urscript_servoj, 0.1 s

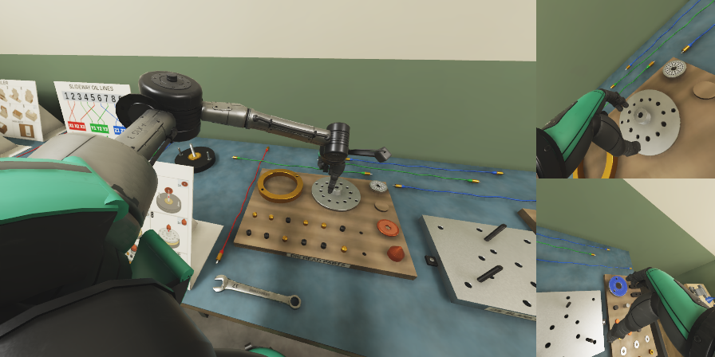R joints 113 43 -102 67 81 -66 36, 662 -299 299, 1 0 -100, 99 -17 1, 96, tips 15 -12 123, 21 106 124, 4 106 125, -13 107 122, -28 104 102. L joints 99 43 -111 96 54 -64 85, 577 194 93, -1 0 -100, -95 -32 1, 70, tips 15 -4 124, 24 -89 126, 7 -90 125, -9 -40 66, -21 -39 59. Torso joints 329. Base. Head 38 39. Camera 89 53 514, 58 48 -65, 62 -79 -3
servoj([1.9654, 0.7495, -1.7782, 1.1702, 1.4205, -1.1533, 0.6324]) # right
rq_move(0) # right
set_thumb([0.015, -0.012, 0.123]) # right
set_index([0.021, 0.106, 0.124]) # right
set_middle([0.004, 0.106, 0.125]) # right
set_ring([-0.013, 0.107, 0.122]) # right
set_little([-0.028, 0.104, 0.102]) # right
servoj([1.7283, 0.7522, -1.9456, 1.6720, 0.9498, -1.1250, 1.4770]) # left
rq_move(68) # left
set_thumb([0.015, -0.004, 0.124]) # left
set_index([0.024, -0.089, 0.126]) # left
set_middle([0.007, -0.090, 0.125]) # left
set_ring([-0.009, -0.040, 0.066]) # left
set_little([-0.021, -0.039, 0.059]) # left
set_torso([0.329])
set_base([0.000, 0.000, 0.0000])
set_head([0.6650, 0.6755])

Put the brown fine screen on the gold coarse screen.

servoj([1.9634, 0.7509, -1.7790, 1.1727, 1.4194, -1.1504, 0.6343]) # right
servoj([1.7056, 0.6817, -1.9423, 1.6772, 0.9571, -0.9638, 1.2833]) # left
rq_move(69) # left
set_index([0.024, -0.090, 0.126]) # left
set_middle([0.007, -0.089, 0.126]) # left
set_ring([-0.009, -0.040, 0.065]) # left
set_torso([0.331])
set_base([0.000, 0.000, 0.0001])
